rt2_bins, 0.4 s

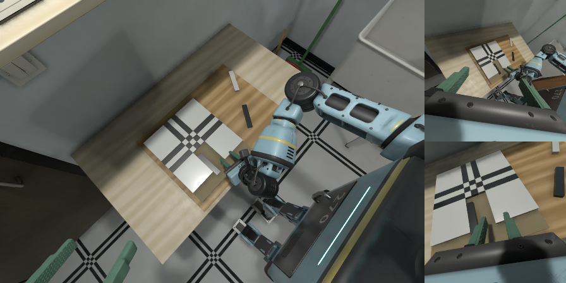R 384 -32 70, 74 -11 -66, -15 -99 -1, 36. L 389 314 456, 38 -64 -67, -70 -67 25, 110. Base. Camera 294 136 806, 23 -23 -95, -73 -68 -1

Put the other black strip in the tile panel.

0 139 45 127 127 132 73 172 128 128 128 128 128 128 0 128 128 128
